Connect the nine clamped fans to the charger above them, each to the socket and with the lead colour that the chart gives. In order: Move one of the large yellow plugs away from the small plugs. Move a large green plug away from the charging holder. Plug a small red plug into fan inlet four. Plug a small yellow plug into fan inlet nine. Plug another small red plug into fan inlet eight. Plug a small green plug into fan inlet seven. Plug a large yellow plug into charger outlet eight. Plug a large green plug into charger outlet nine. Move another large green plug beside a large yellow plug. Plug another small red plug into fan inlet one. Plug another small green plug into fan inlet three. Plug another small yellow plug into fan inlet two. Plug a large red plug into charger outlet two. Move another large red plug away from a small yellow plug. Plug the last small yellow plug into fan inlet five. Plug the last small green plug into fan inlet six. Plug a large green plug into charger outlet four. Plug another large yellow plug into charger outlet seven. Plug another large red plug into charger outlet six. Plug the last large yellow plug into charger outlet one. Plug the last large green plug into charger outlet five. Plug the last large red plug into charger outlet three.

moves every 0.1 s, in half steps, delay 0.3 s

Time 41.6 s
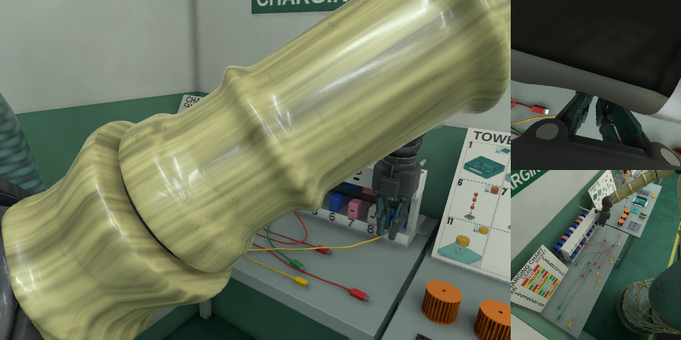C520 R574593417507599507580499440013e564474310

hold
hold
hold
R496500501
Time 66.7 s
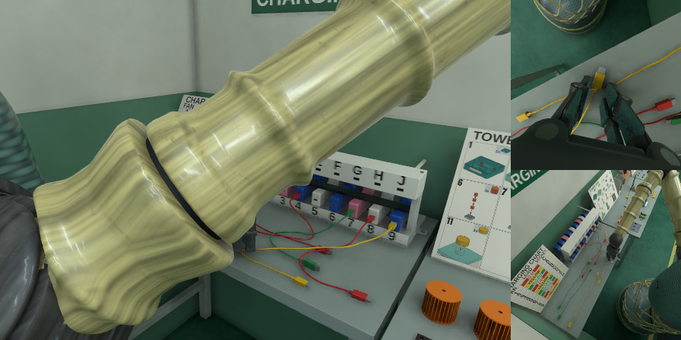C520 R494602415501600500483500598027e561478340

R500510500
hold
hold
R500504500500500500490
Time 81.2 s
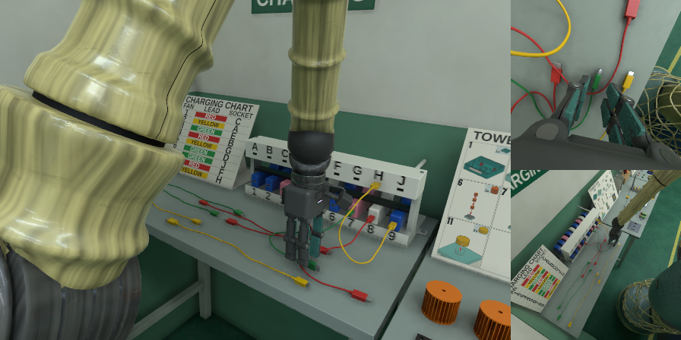C520 R526600402501600499436500423023e510437347

R515512490e514508499
R507510495
R502508499500500500497
hold
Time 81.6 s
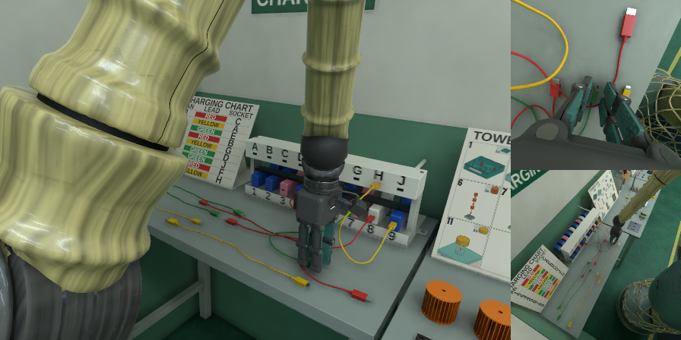C520 R531601399501600499435499424023e513438346

hold
hold
hold
R500500500
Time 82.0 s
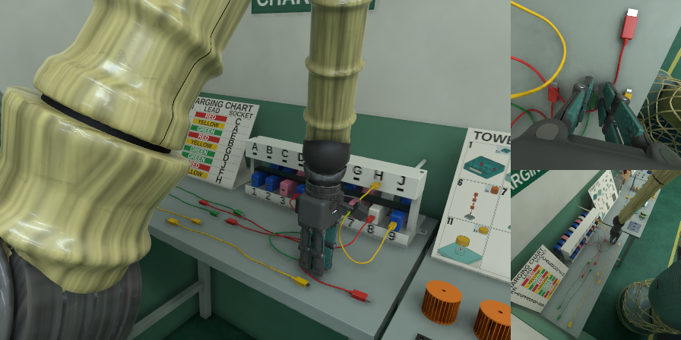C520 R531603399500600499435499424020e515439346

hold
hold
hold
R497500499500502500487
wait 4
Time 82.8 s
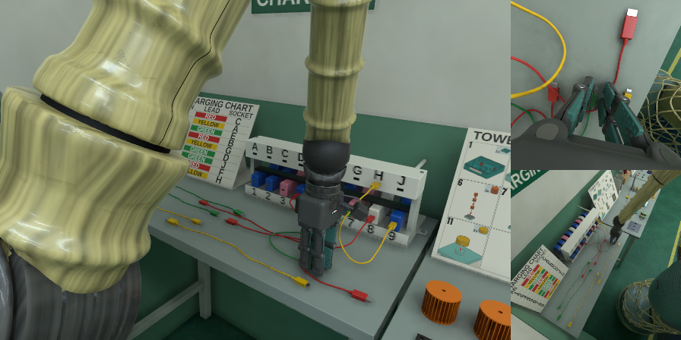C520 R531603399500600499434499425017e515439346

hold
R500494500
R502488499502496499500
R509484501502484499500
R519484503500472500500
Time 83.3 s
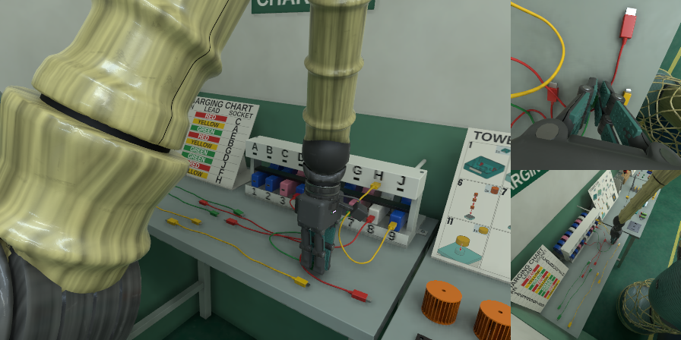C520 R531603399501600499434499425009e515439346

R528490506498458501500
R535496507500448500500e555520461
R535500507500444500500e560526461
R535502506499446498500e557526464
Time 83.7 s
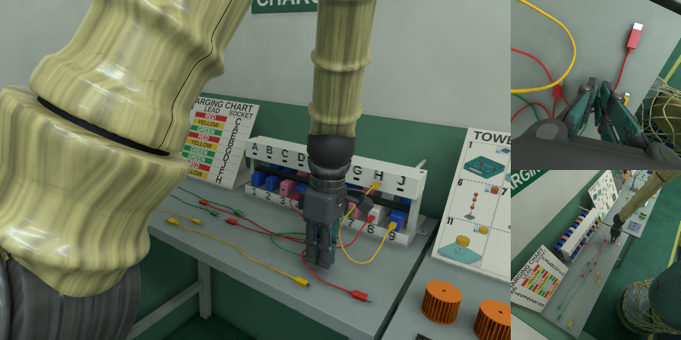C520 R534600399501600499446500416009e517438342

R526508505499458498500e545524478
R517514506500470500500e531520492
R508514503500484500500e519514503
R503512501
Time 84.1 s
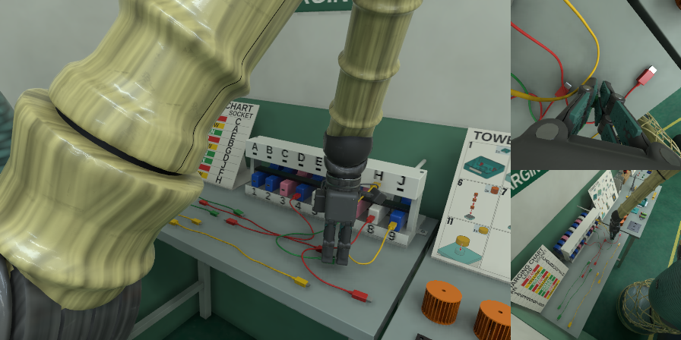C520 R542600401501600499484499401009e529443333

hold
R497502499
hold
R500500500500498500500
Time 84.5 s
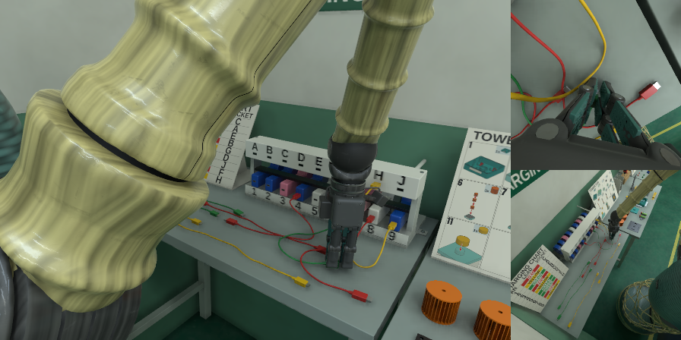C520 R544603401501600499493499400009e534447333

hold
R500500500500500500500
R498500501502500499500
R499500496517500500500
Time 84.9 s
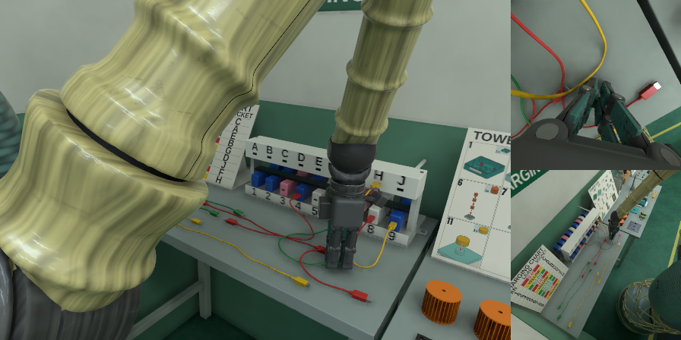C520 R544603401501600499494499400009e534447333

R500500494534500499500
R500500489549500498500
R499502487555500497500
R497504486555500497500
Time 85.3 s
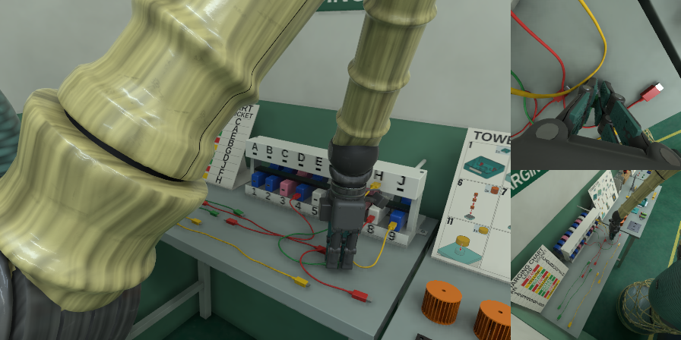C520 R544603401501600508494508400009e534446331

R499504486555500497500
R499502487551502497500
R500502489546502497508
R502500493531500496500
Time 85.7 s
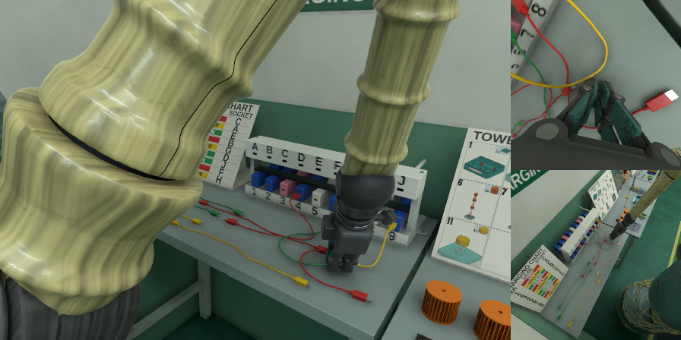C520 R543603398503589546495546411009e531443324

R501498497513500499500
R499498492
R499498481
R499498481
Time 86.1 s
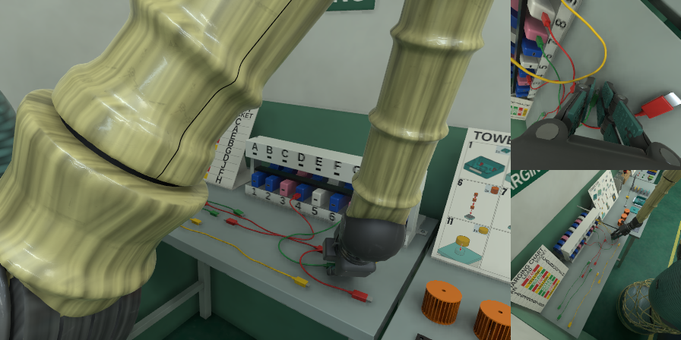C520 R543603396505572569496569428016e536446324

R498498490
hold
hold
R500500500
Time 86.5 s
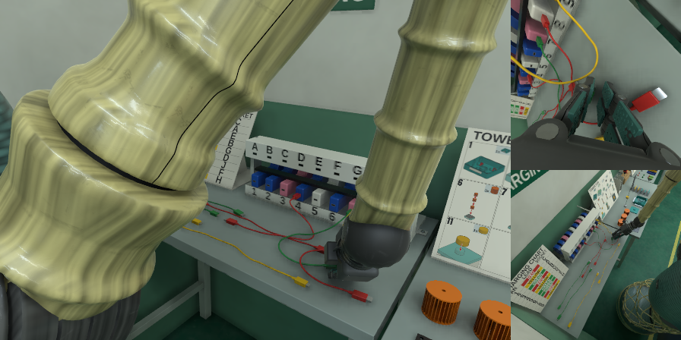C520 R543603393505572569496569428017e537446320

hold
R499498503496500500500
R499492503487500501500
R496486506473500502503
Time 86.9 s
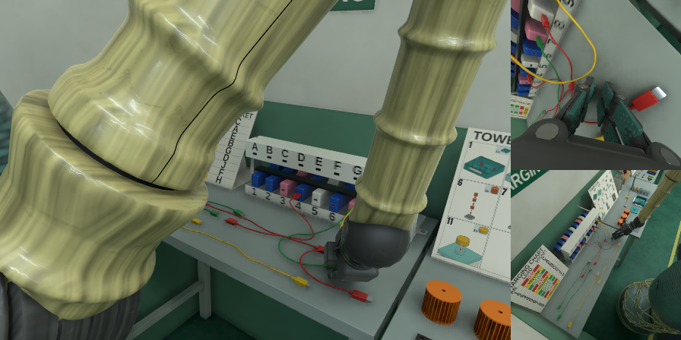C520 R543603393505572569496569428017e537446320

R493482509458498504500
R493480514449498503508
R490480513449500501500
R486482514449500501507e497500508
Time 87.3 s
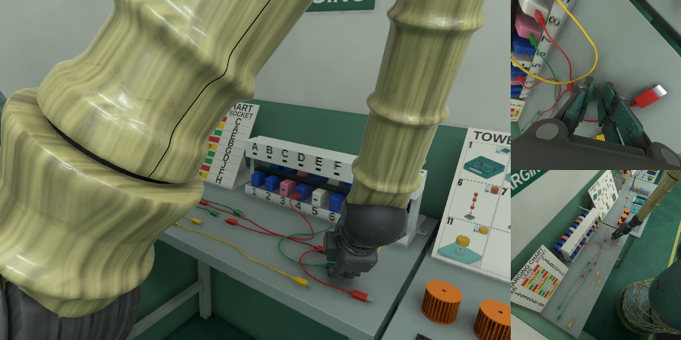C520 R542601394503584554495554416020e531441318

R475488514449500501500e496504538
R467494513451500502503e494506561
R471500507462500502500e493506559
R477504503475500503500e494504545
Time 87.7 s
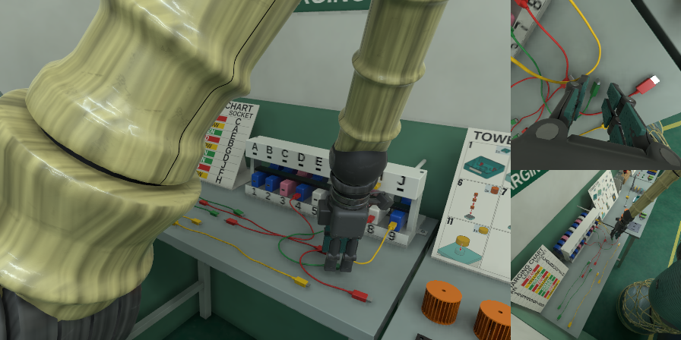C520 R540597397502597524495524403034e530441317

R487502501e498504522
R496500501e500502506
R498500501500500500500e503502501
hold
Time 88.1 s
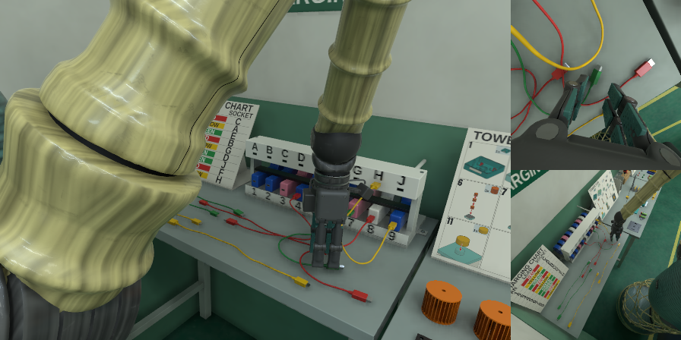C520 R535597398501600500494500400037e528441328

hold
hold
R501506502500504500496
R501512508500510500490
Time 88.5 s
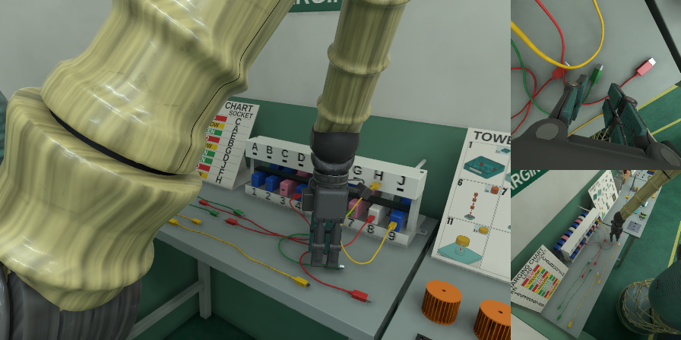C520 R535597398501600499494499400037e528442329

R503520512500514500500
R502524510500514500500
R500522506500510500500
R501518502
R501512502
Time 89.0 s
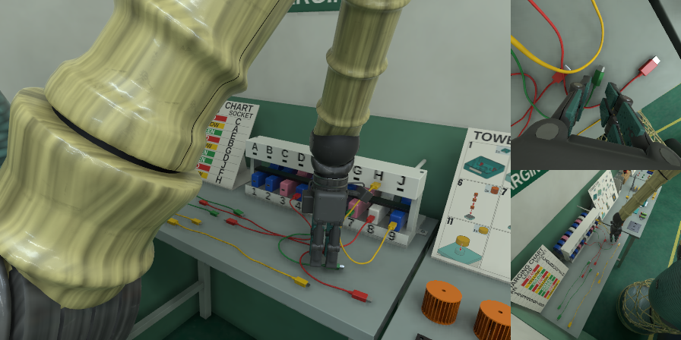C520 R535601400501600499487499401027e527443336

R500506500
hold
hold
hold
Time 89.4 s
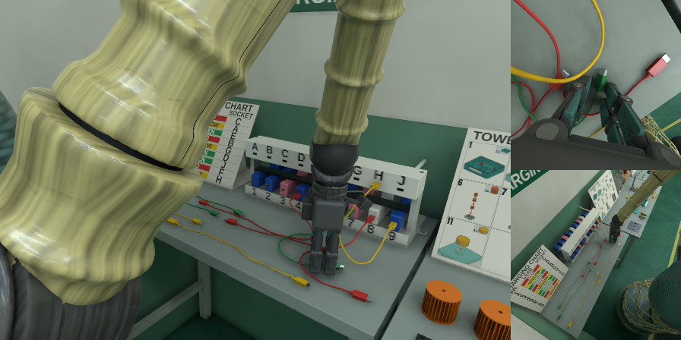C520 R535604401501600499484499401027e527444339

R498502501500502500481
hold
hold
hold
hold
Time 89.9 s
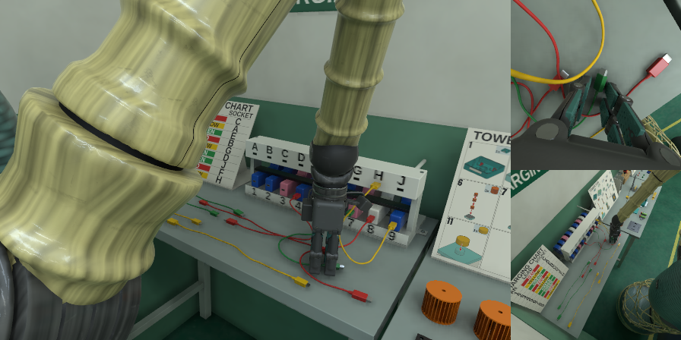C520 R535605400501600499483499401027e527444339

R502494499500504500500
R506490498500508500497
R513488490500522500500e497494486
R522488485500536500500e492492486
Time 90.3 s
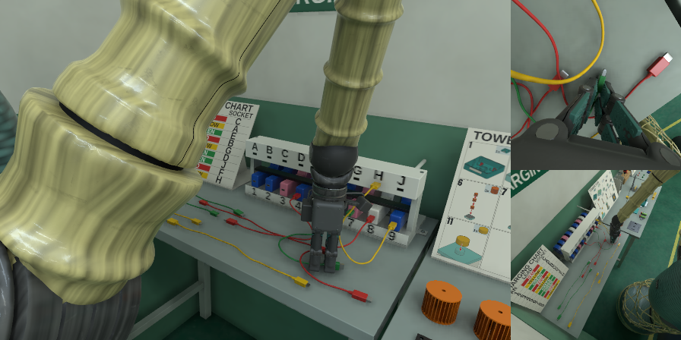C520 R535605400501600499483499402009e527444340

R533492480500544500500e493492488
R543496474500544500500
R548500470500536500500
R550500469500526500500
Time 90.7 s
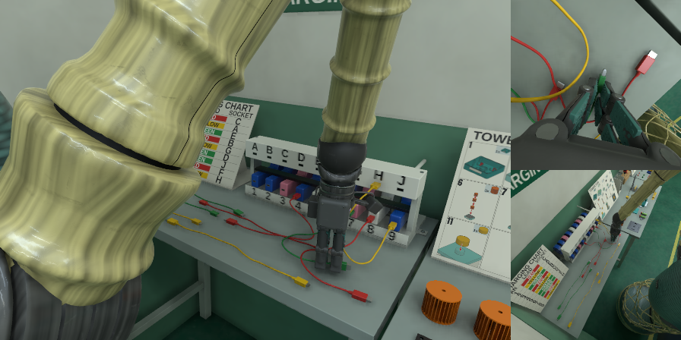C520 R539602398500600499463499407009e526443337

R552500473499516498500
R548500479499508498500e522508478
R539504484e522510480
R528508489
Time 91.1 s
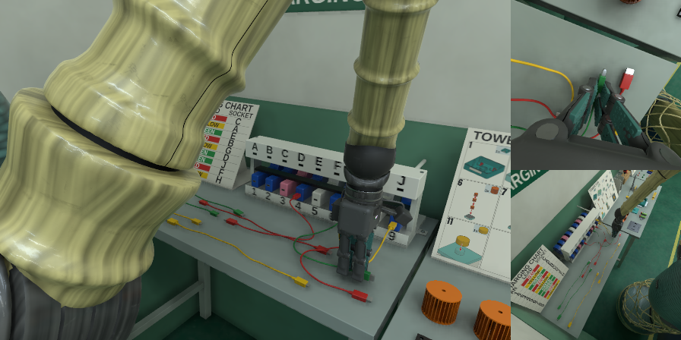C520 R551602391500600499441500419008e528442332

R515510494
R506508498
hold
R500500500
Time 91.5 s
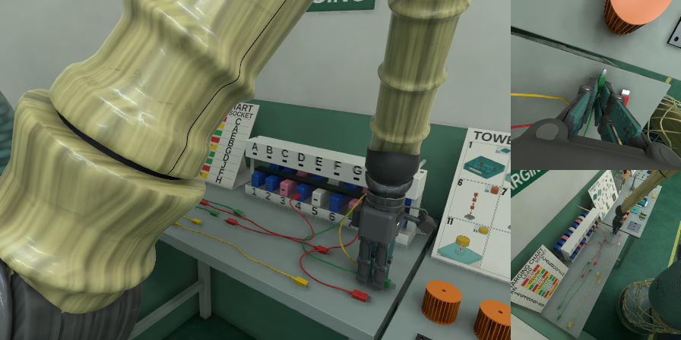C520 R557603389500600499440500420008e532444329

hold
hold
R500500500500500500507
hold
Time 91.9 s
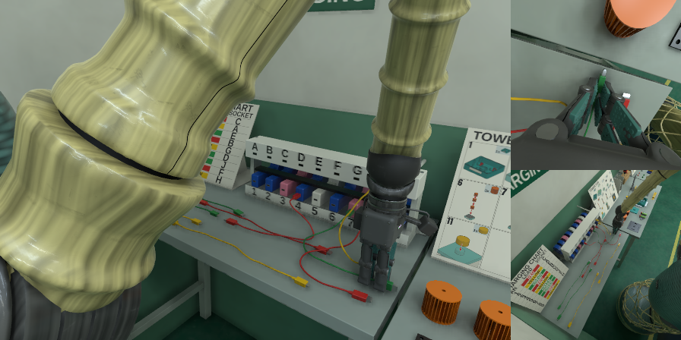C520 R558604388501600499440500420008e532445330

hold
hold
R497496499500500500504
R497492499
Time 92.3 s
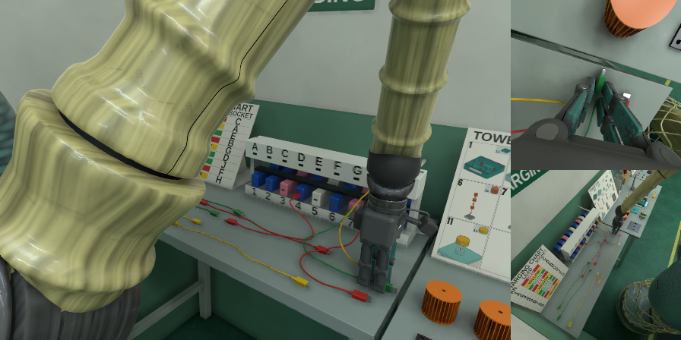C520 R558604388501600499440500420015e532445330

R494484496500500500508
R490476491
R489476487500502500503
R491482488
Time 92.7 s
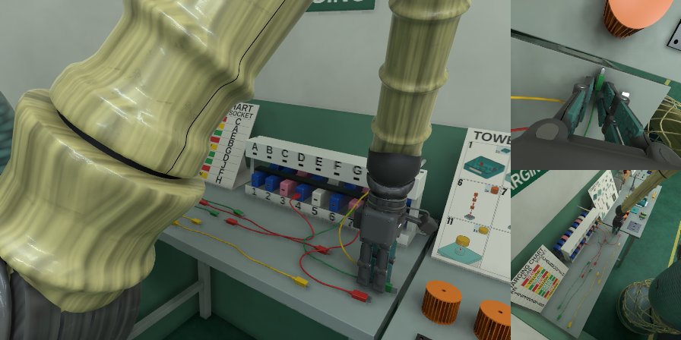C520 R557603388500600499440500420023e532444330

R493490494500500500500
hold
hold
hold
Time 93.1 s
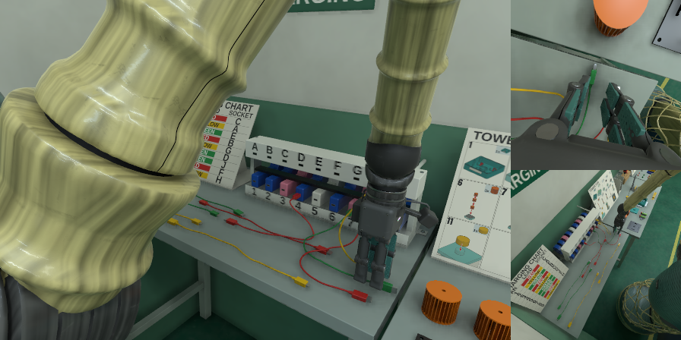C520 R555599386501600499440500420031e529441326

hold
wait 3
R503502503497498497495
R509508505495494493490
R510514509494492490500
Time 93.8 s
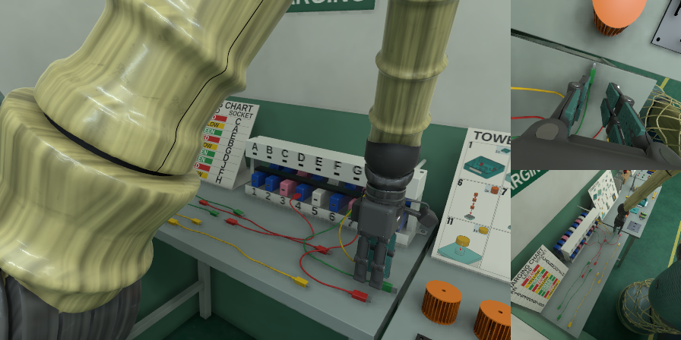C520 R555599386500600499440500420031e528441325

R510518509494492490500
R506516504495496493500
R503512501e502506516
hold
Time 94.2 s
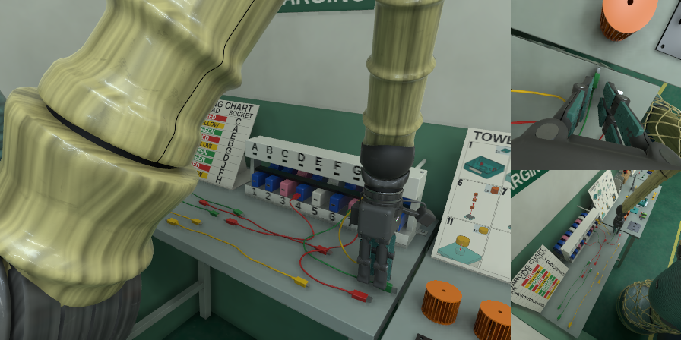C520 R557601387506600496443500418021e526441332

hold
hold
hold
hold
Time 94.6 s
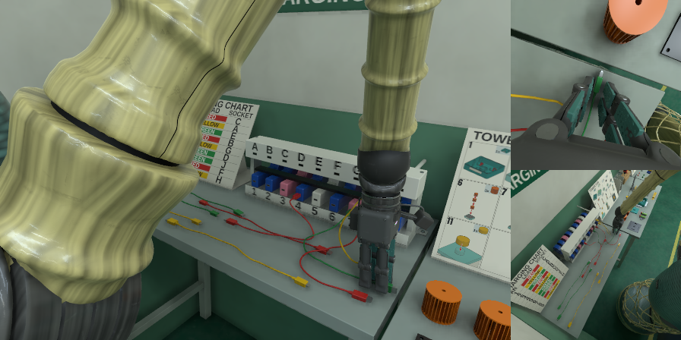C520 R558603387508600494444500417021e525442338

R496500495
R493500492500498500500
R493498492
R493496492
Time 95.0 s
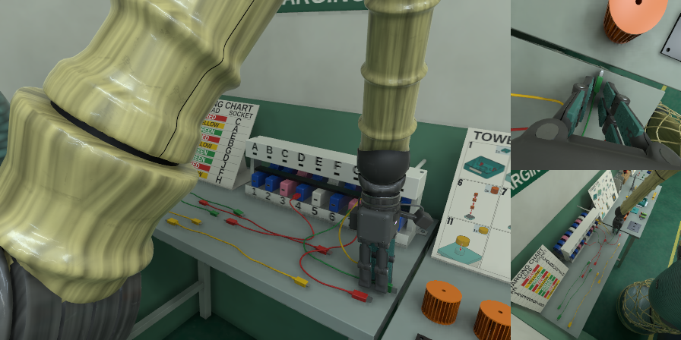C520 R558603387508600494444500417021e525442338

R493496492
R494496491
R494498491
R494500490
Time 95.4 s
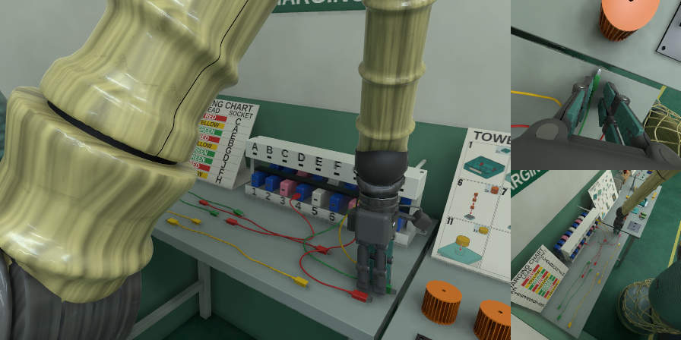C520 R556603385508600495445500417021e524441337

R492502490
R492502490
hold
hold
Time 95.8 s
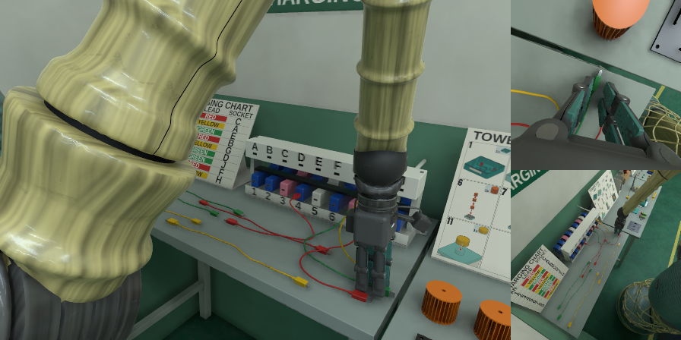C520 R555603383508600494445500417021e523440336

hold
hold
R498494501
R500490500501500502507
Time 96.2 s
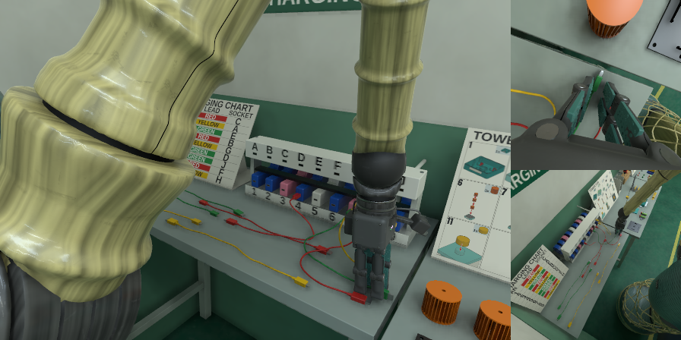C520 R554603382508600494445500417021e522440336

R502486506502502506500
R504486511506502509508
R505490513506500510500
R504494509506500509500
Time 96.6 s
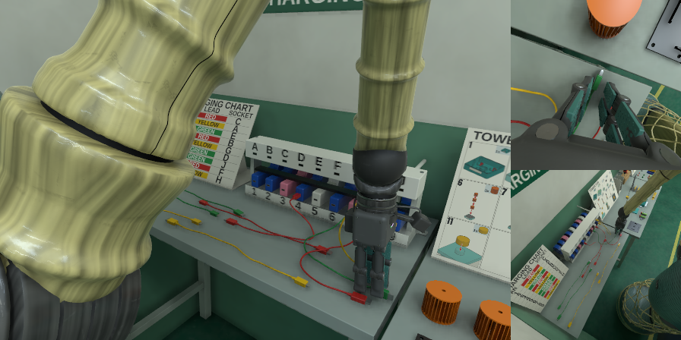C520 R554602383507600495445499417027e522439335

hold
hold
hold
hold
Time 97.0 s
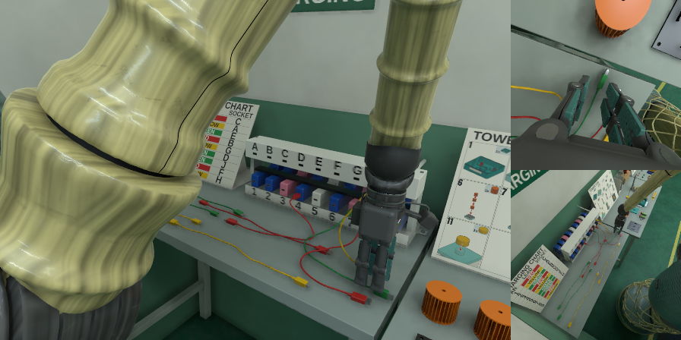C520 R555600385500600499444499417031e529441325

hold
R502500499501504504497
R504502499506510509494
R505506496508514510500e537520457
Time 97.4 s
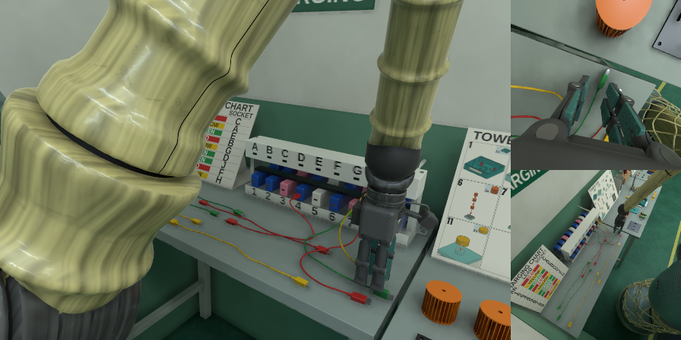C520 R555600385500600499444499417031e529442325

R505510496507514508500
R502510499504508505500
R500508500
hold
